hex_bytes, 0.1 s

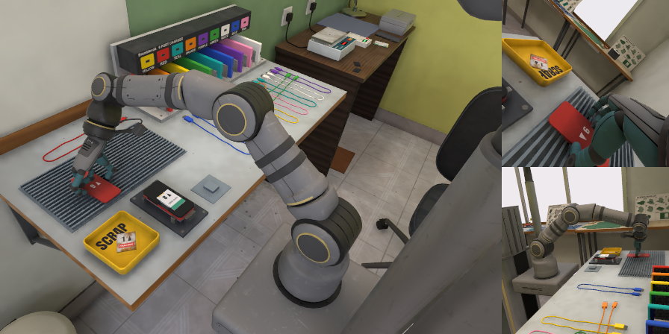R -285 568 518, 8 100 -5, -53 0 -85, 33, tips 13 8 92, 13 70 93, 5 37 62. Base. Camera 586, 7 67 74, 99 -11 0

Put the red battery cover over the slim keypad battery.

8007FF8088018007F4967800800800800800800800800800800800800
